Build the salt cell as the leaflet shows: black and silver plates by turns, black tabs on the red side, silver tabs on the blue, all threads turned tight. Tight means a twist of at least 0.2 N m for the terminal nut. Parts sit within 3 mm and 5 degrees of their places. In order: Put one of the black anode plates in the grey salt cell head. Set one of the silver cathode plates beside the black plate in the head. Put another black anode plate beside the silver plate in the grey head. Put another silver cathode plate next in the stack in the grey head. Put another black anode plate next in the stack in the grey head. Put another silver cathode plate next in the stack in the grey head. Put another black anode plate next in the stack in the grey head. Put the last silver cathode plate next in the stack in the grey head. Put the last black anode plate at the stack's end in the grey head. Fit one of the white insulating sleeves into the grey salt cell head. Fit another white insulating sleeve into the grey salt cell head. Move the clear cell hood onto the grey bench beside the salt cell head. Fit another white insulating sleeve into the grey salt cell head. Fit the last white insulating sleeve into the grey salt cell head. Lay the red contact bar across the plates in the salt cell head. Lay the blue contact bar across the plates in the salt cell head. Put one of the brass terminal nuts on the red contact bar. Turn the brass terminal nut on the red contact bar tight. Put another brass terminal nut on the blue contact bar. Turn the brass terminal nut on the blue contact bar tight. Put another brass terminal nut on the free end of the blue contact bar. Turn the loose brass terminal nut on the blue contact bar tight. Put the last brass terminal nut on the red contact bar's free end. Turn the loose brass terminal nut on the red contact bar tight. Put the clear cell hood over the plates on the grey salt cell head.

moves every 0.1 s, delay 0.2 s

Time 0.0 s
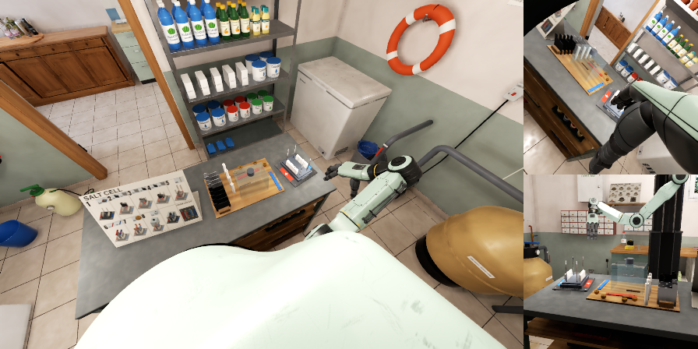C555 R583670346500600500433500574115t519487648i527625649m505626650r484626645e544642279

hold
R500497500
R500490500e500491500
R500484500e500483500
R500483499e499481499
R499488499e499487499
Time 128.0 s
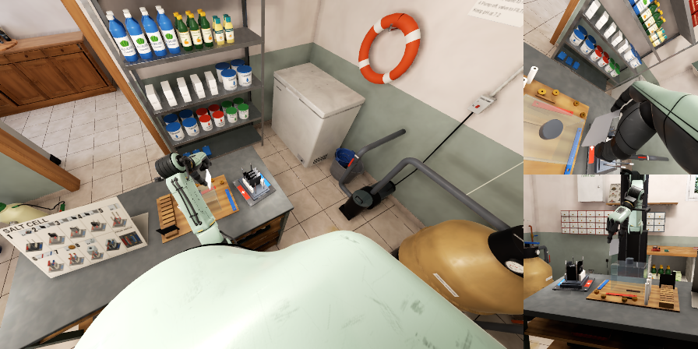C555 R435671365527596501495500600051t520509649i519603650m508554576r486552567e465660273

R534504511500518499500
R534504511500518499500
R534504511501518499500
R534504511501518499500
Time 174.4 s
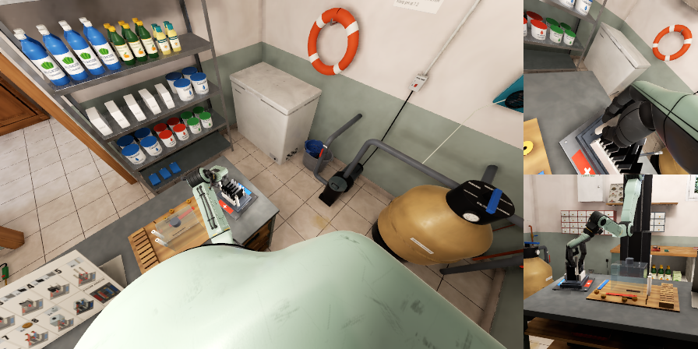C555 R439705372500600500530500595005t519542648i531567650m508567649r487552567e473664267

Rm500501500
Rt500499500m500501500
Rt500499500i500501500m500502500
Rt500497500i500503500m500504500
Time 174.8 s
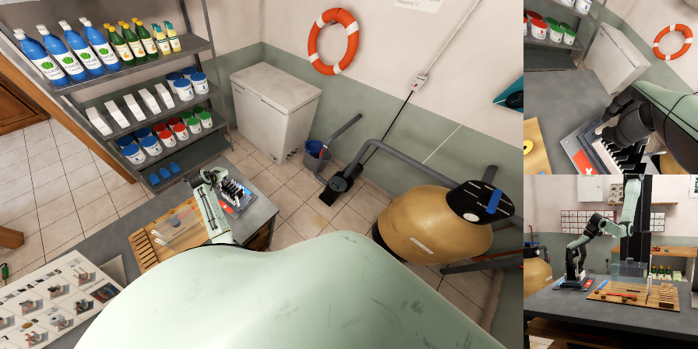C555 R439706372500600500530500595008t519541649i531568650m508568649r487552567e473664266

Rt500495500i500507500m500507500r500499503
Rt500496500r500499506
Rt501499500r500499507
Ri499501500r500499507
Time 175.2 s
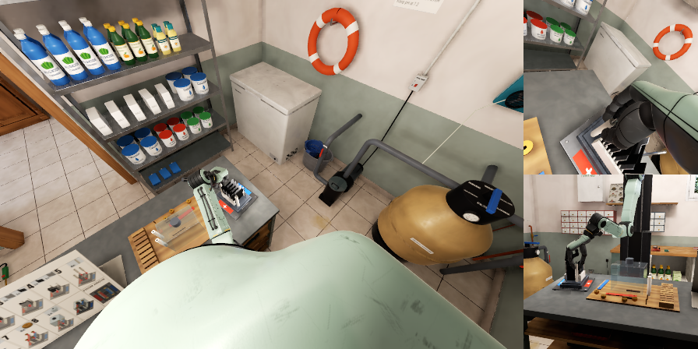C555 R439706372500600500530500595018t519537649i531574650m508574649r487551570e473664266

Rr500499506
Rr500498505
hold
hold
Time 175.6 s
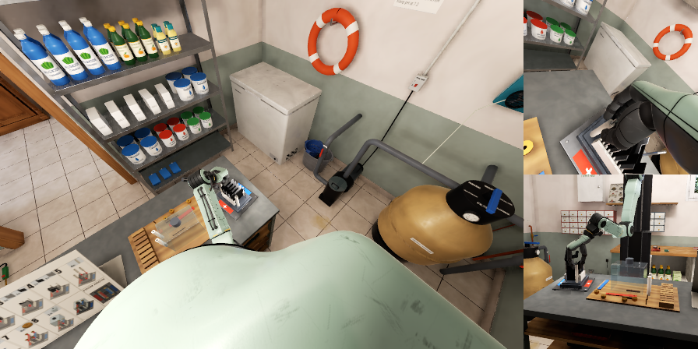C555 R439706372500600500530500595019t520537649i530575650m508575650r487549578e473664266

R500484499
R500467499t500498500i500502500m500502500
R499458499500497500500t500494500i500506500m500506500
R497457496500494500500t500491500i500509500m500509500
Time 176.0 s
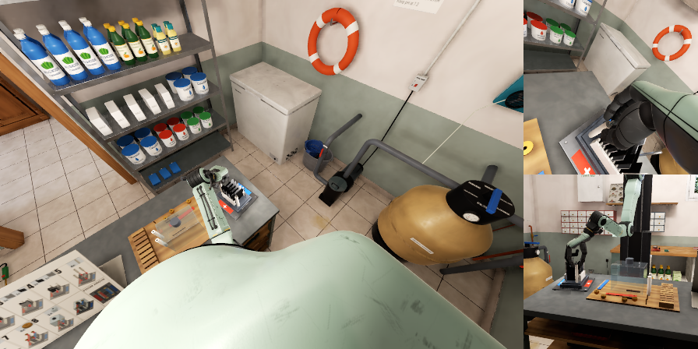C555 R439699372500600500530500595019t520537649i530575650m508576650r487548579e473663267

R491458488500491500500t500489500i500511500m500510500
R483464477499489499500t500489500i500511500m500511500
R475479467499489499500t500492500i500508500
R471494461499489500500t500495500
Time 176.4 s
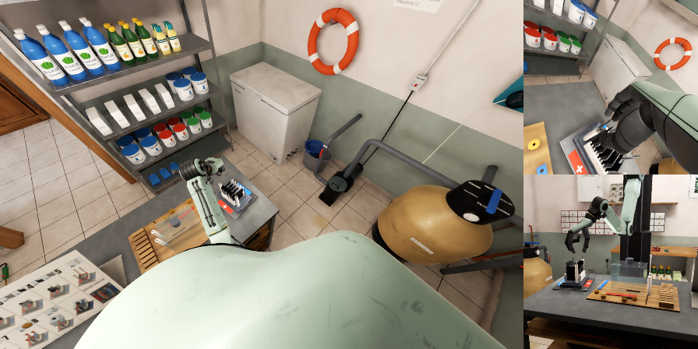C555 R435681366500600500517500598042t519526649i530587650m508587650r487548579e471663268

R470503459499488500500
R470507459499488500500
R470509459499489500500
R469508459499489501500
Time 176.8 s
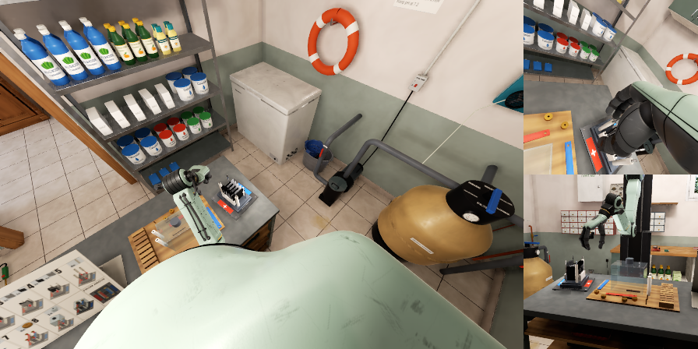C555 R422681349501600500500500600051t519521649i530591650m508591650r487548579e472666259

R469508459499489501500
R471508460500489500500
R473508463500489500500
R475506467499490501500
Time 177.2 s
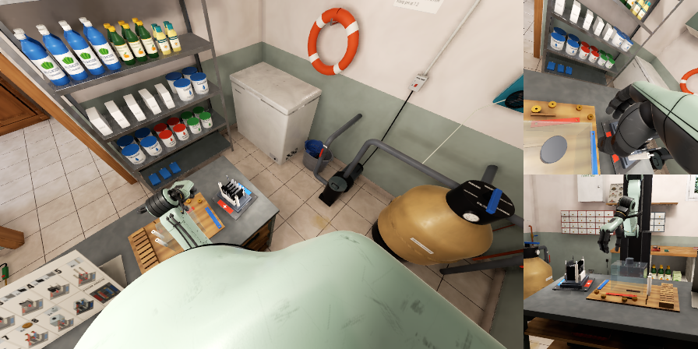C555 R411684333501600501486500599051t519521649i530592650m508591650r487548579e473667252

R478506470499492501500
R481505475499493501500
R489503485
hold
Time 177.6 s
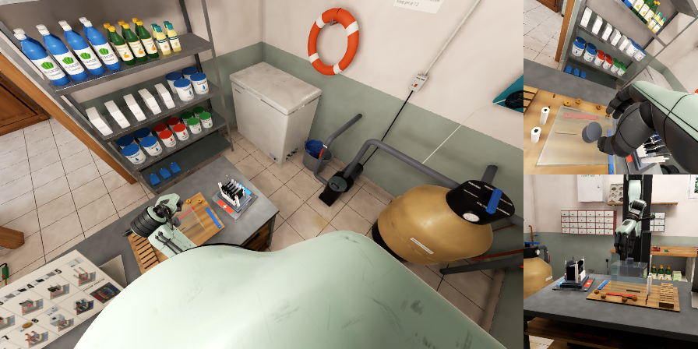C555 R399687317500600501471499596051t519521649i530592650m508591650r487548579e475668246

hold
hold
hold
R500510500
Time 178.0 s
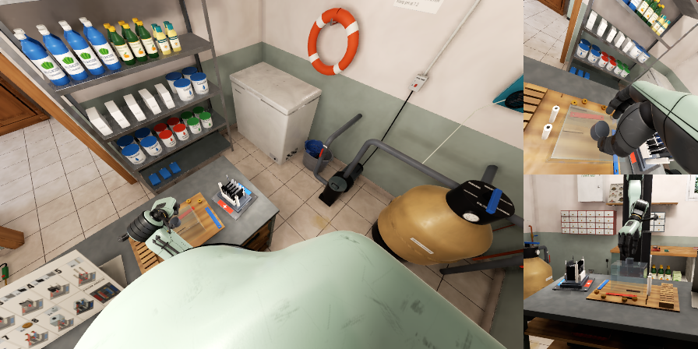C555 R398687316500600500470500595051t519521649i530592650m508591650r487548579e475668245

R499520500500499500500
R500521500
R500517500500500500500
R500510500
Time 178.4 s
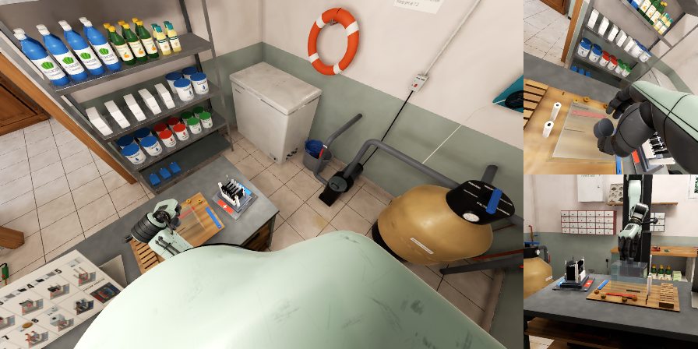C555 R398692316500600500469500595052t519521649i530592650m508591650r487548579e477668245

hold
hold
Rt500503500i500498500m500499500
Rt500506500i500495500m500495500
Rt500506500
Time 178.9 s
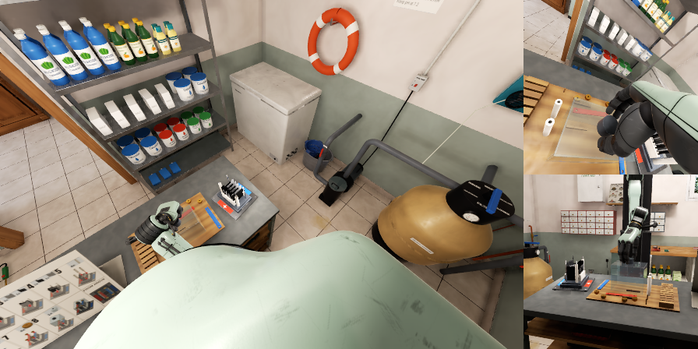C555 R398696316500600500469500595051t519521649i530591650m508591650r487548579e478669244

Rt500505500i500495500m500495500
Rt500504500i500495500m500495500
Rt500499500i500495500
Ri500495500m500496500
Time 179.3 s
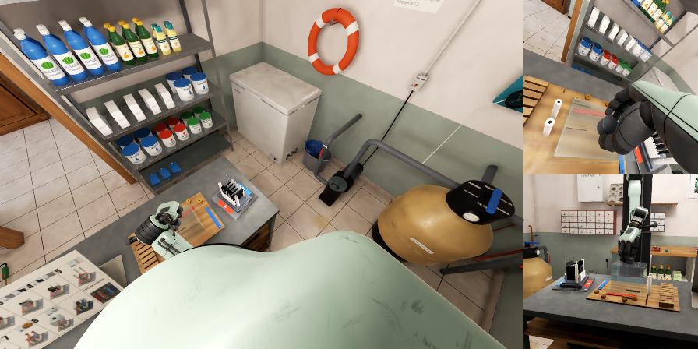C555 R398696316500600500469500595039t519527649i530585650m508585650r487548579e478669244

R500500500i500495500m500496500
Ri500499500m500496500
Rm500499500
Rt500506499i500497499m500498499r500500499
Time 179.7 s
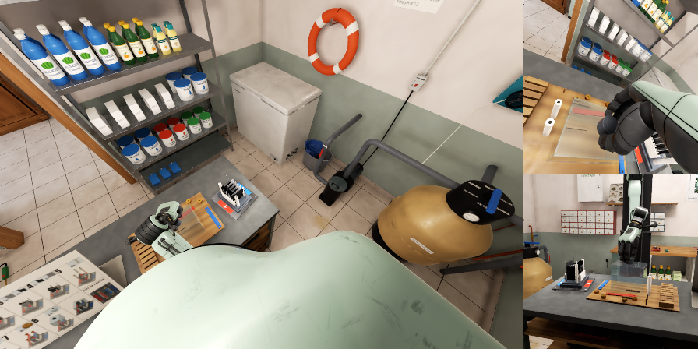C555 R398696316500600500469500595036t519525649i531581650m508580650r487548579e478669243

Rt501512498i500494498m500496498r500500496
Rt501512498
Rt501512498i499493499m500495498r500500496
Rt501513497m500494498r500500497
Rt501514497i499492498m500493498r500500497
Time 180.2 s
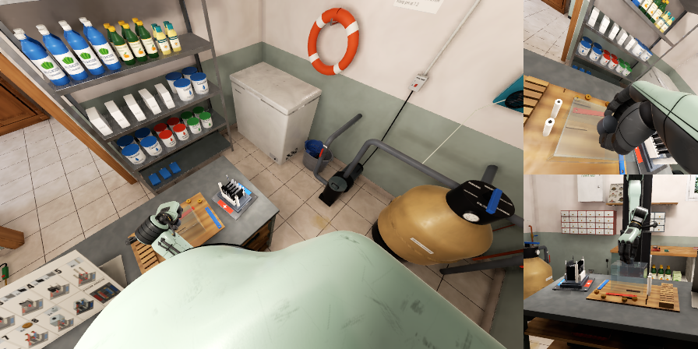C555 R398696316500600500469500595033t519528648i531580650m508580649r487548575e478669243

Rt501515497i499491498r500501497
R500498500m500492498r500501497
R500492500t502516497r500501497
R500484500t502517496i498491497r500501497
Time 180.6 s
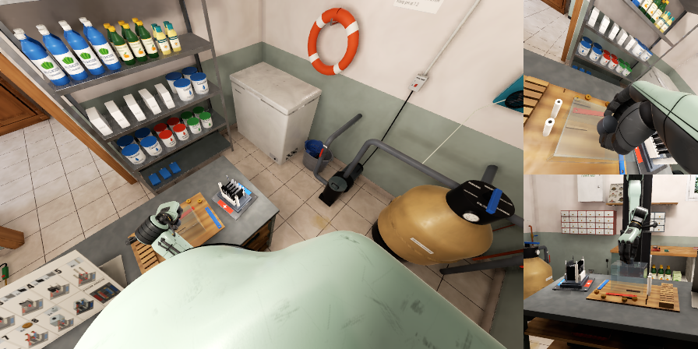C555 R398696316500600500469500595032t519528648i531579650m508580649r487549572e478669243

R500478500t502520495i498490497m499491496r500501497
R500474500i498489497r500501498
R500470501r500502499
R500467502m500491497
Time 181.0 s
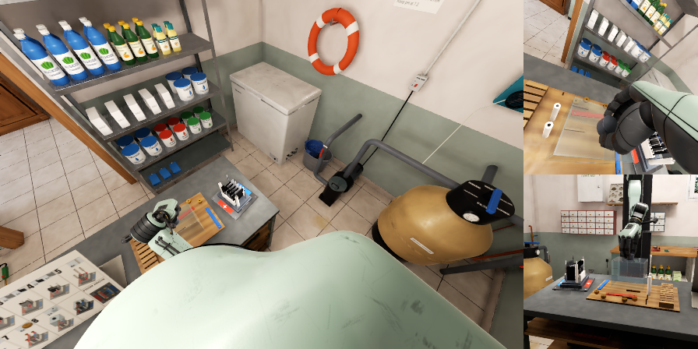C555 R398688316500600500469500595032t520529648i531579650m508579649r487550568e476668245

R502464506
R503461512
R505461522
R508464532
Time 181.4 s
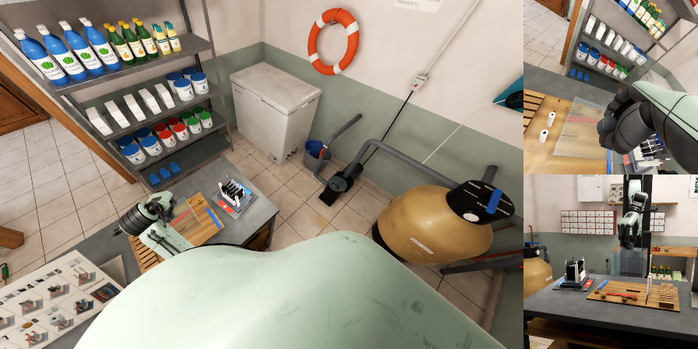C555 R399672319500600500469500595032t520529648i531579650m508579650r487552568e469666251

R511473542
R512482547
R513488549
R513491549
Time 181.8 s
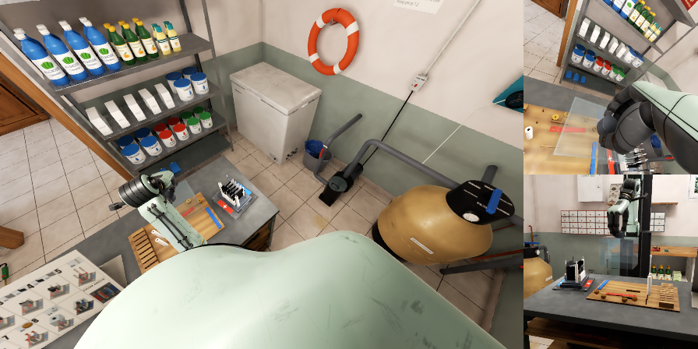C555 R403661334500600500469500595032t520529648i531579650m508579650r487552568e462663261

R513492550
R513492550
R513492550
R513492550
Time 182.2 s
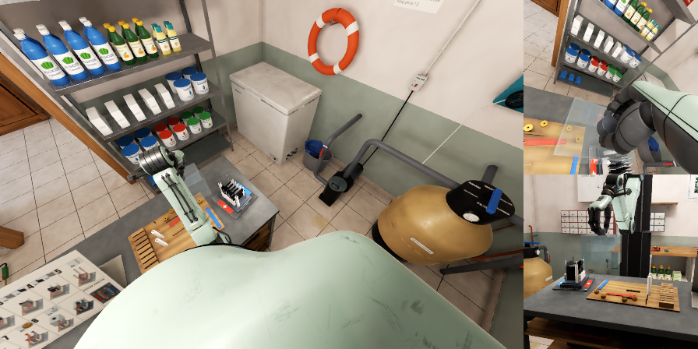C555 R409657359500600499469501595032t520529648i531579650m508579650r487552568e460656278

R513493550
R513494549
R512500549
R511509547
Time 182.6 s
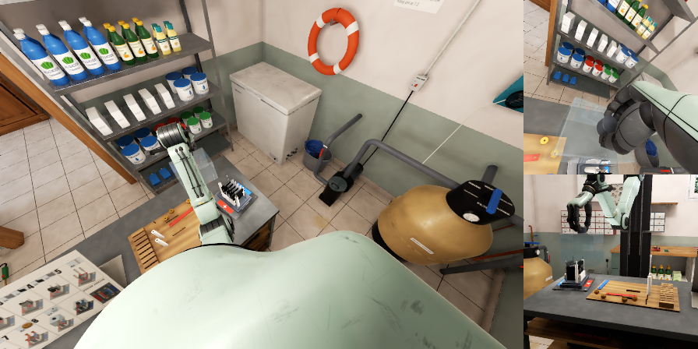C555 R415655381500600499469501595032t520529648i531579650m508579650r487552568e460648292

R510524539
R507537529
R504545516
R501547506
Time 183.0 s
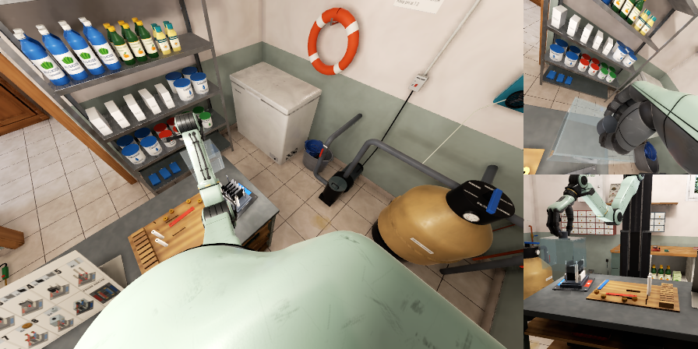C555 R419665399500600498469502595032t520529648i531579650m508579650r487552568e462643300

R499547500
R499543498
R499538498
R499533499
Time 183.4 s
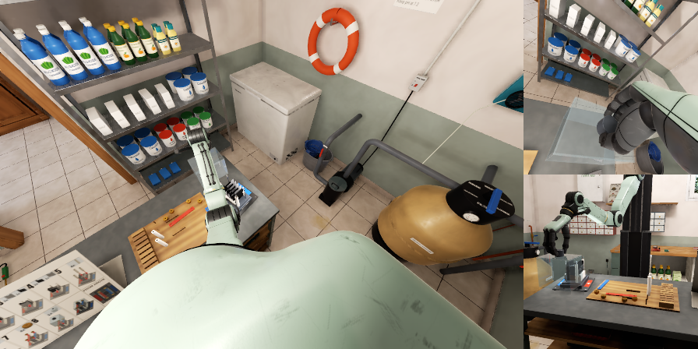C555 R420685401500600499469501595032t520529648i531579650m508579650r487552568e465647296

R499522499
R499512498
R500507498
R500507499t500515497i499492498m500493498
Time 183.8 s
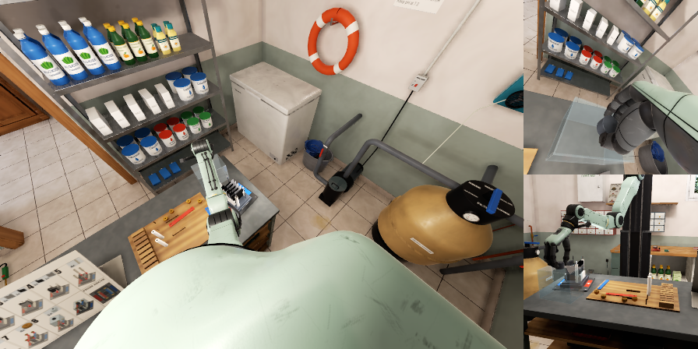C555 R420696401500600500469500595032t520529648i531579650m508579650r487552568e465648294

Rt500505499i500497499m500498499
Rt500499500i500501500m500501500
hold
Ri500501500m500501500
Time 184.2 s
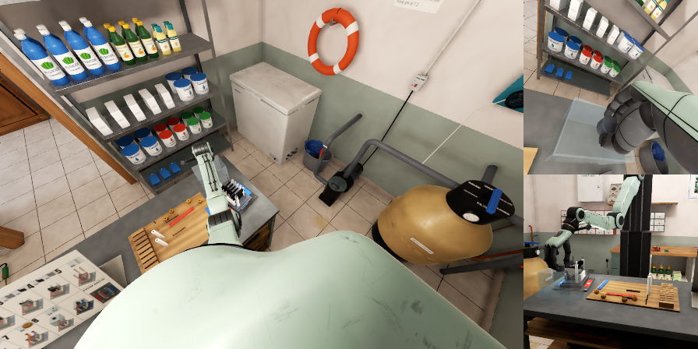C555 R420698401500600500469500595035t520526649i531580650m508581650r487552568e465648294

Rt501500500i500501500m500501500
Rt500498500i500503500m500503500
Rt500494500i500509500m500509500r500498503
Rt500491500i500510500m500510500r500497507
Rt500495500r500497508
Rt500499500r500498507
Rr500499505
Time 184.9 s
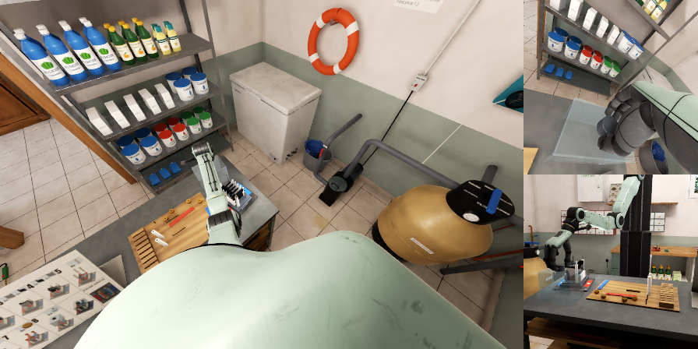C555 R420698401500600500469500595051t520520649i531590650m508590650r487550572e465648294

hold
Rt500501500r500500502
hold
hold
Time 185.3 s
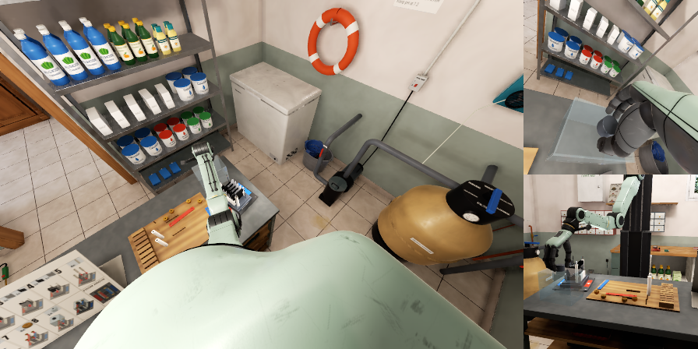C555 R420698401500600500469500595052t520520649i531592650m508592650r487548579e465648294

R500485499t500504500i500496500m500497500
R499471497t500507500i500493500m500493500
R494471487500503500500t500510500m500490500
R489481475500505500500t500504500i500494500m500495500
R484494464500506500500t500503500i500495500m500495500
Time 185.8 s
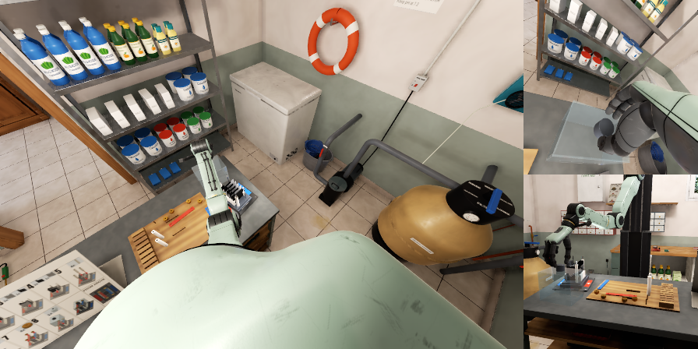C555 R419690400500600500470500595043t520525649i531587650m508587650r487548579e465649293

R481505457499506499500t500499500i500499500m500499500
R480509455499506499500t500505499i499498499m500497499r500500499
R480509455499507500500t500501500i500499500m500499500r500500501
R480510454499507500500i500499500
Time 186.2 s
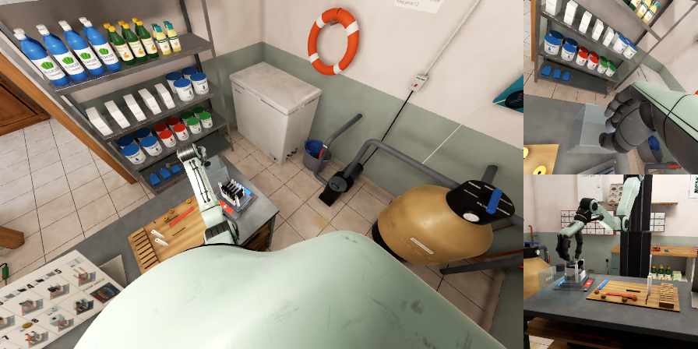C555 R412688383500600501479499598034t520529649i531582650m508582650r487548579e463656281

R480510454499506500500t500506499i500496500m500497500r500500499
R480510454499506500500t500501500i500499500m500500501r500501500
R480510455499506499500t500504500i500498500m500498500r500500499
R480509455499506499500t500498501i500502500m500502500r500500501
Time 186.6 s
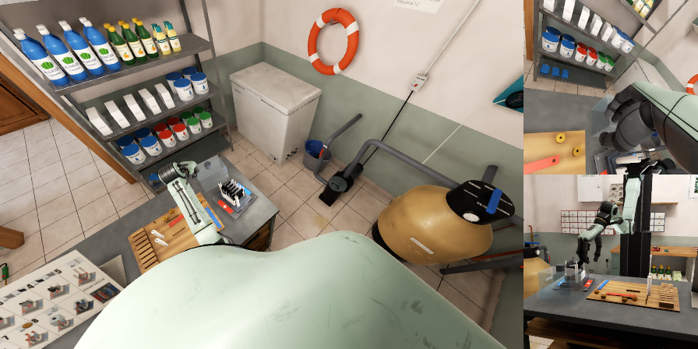C555 R403692363499600501489499599028t520533648i531579650m508579650r487548579e462661268

R480509455499506500500
R480509455499506500500
R480509455499506500500
R480509455499507500500
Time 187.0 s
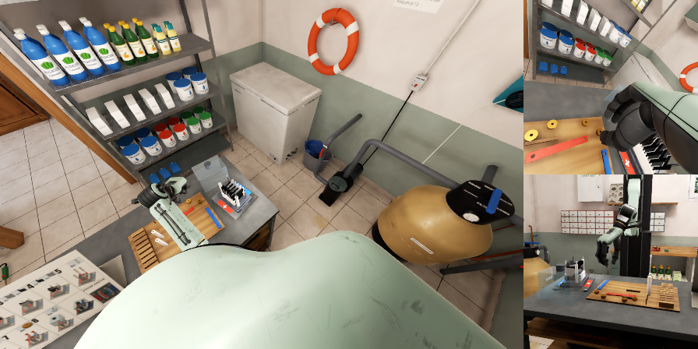C555 R395696343500600500499500600029t520532649i531581650m508581650r487548580e462664258

R480509455500507500500
R481509456500506500500
R481509457499505500500
R482508460498505500500
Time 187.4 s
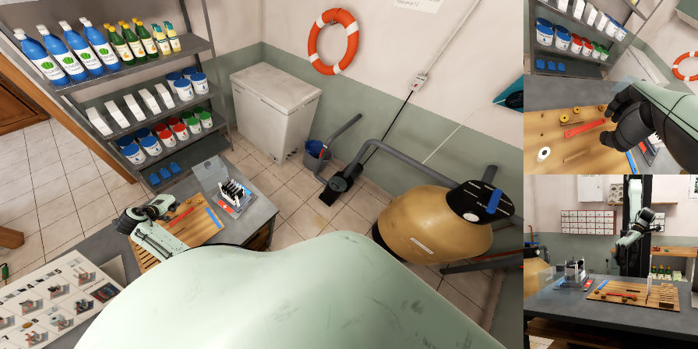C555 R387699325500600501508499600030t520532649i531581650m508581650r487548580e461664253

R484507464499505500500
R486507468499505499500
R488505473499504499500
R493503485
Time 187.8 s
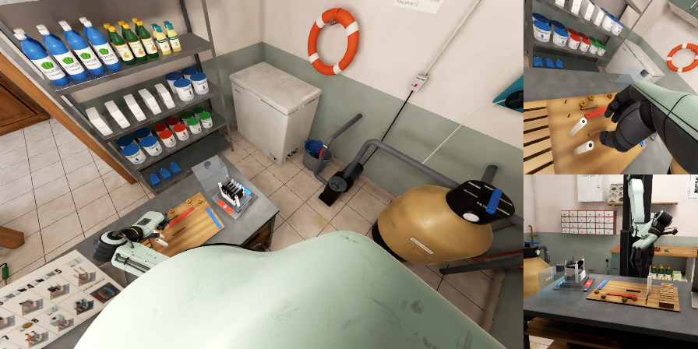C555 R379703308500600501517499599030t520532649i531581650m508581650r487548580e458664248

R498501496
R500500500
hold
R500502500
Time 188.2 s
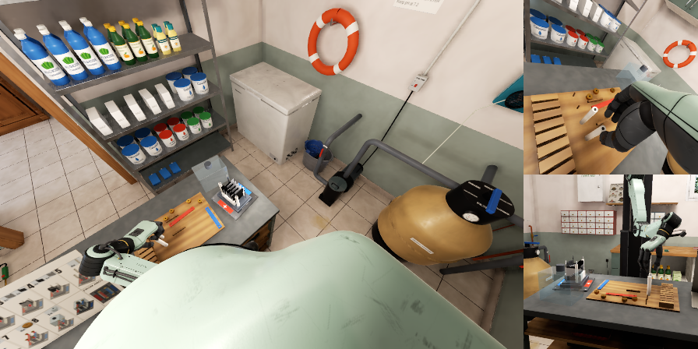C555 R376705300501600501520499598030t520532649i531581650m508581650r487548580e455663246

R500509500
R500518501
R500520501
R501517500
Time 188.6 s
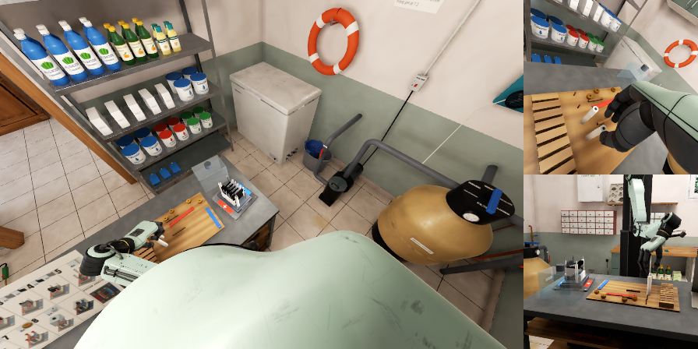C555 R376706300501600500520500598030t520532649i531581650m508581650r487548580e455663246

R501510500500500501500
R500503500
hold
Rt500503500i500499500m500498500
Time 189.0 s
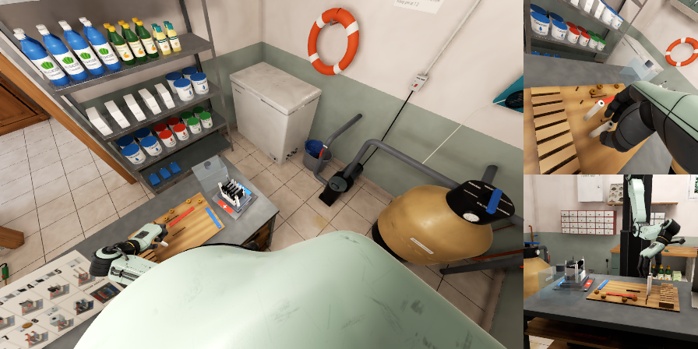C555 R376714300500600500520500598030t520532649i531581650m508581650r487548580e456664246

Rt500506500i500496500m500495500
hold
Rt500505500i500496500m500495500
Rt500505500i500496500m500495500
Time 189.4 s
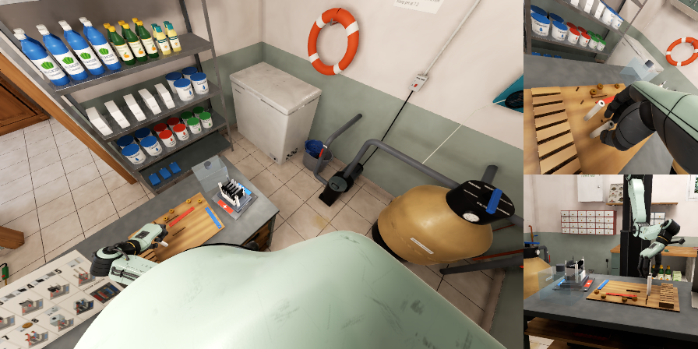C555 R376713300500600500520500598022t520537649i531578650m508577650r487548580e456664246

Rt500505500i500496500m500495500
Rt499505500i500496500m500495500
Rt499505500i500496500m500495500
Rt500503500i500495500m500495500
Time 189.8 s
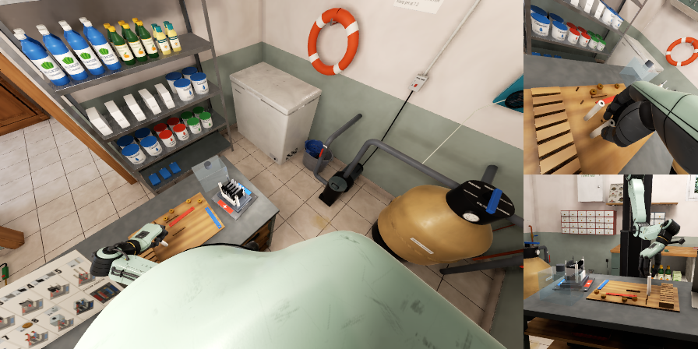C555 R376713300500600500520500598011t520542649i531573650m508571650r487548580e456664246

Rt500500499i500495500m500500499
Rt500503499i500499500m500499499
Rt500508498m500498499r500500499
Rt501509498i499500499m500496499r500500496
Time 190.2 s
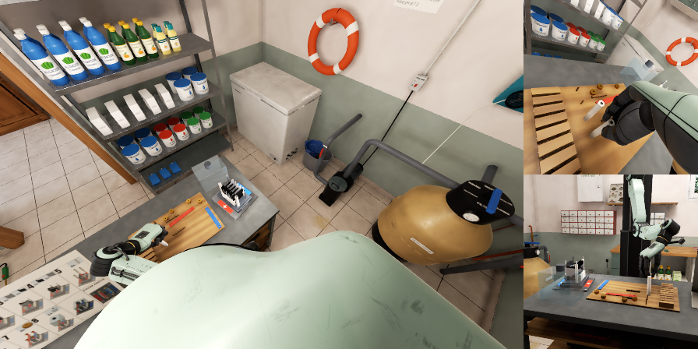C555 R376713300500600500520500598008t519542649i531569650m508570650r487548580e456664246

Rt501507498i499498499
Rr500500496
Rr500500497
Rr500500497
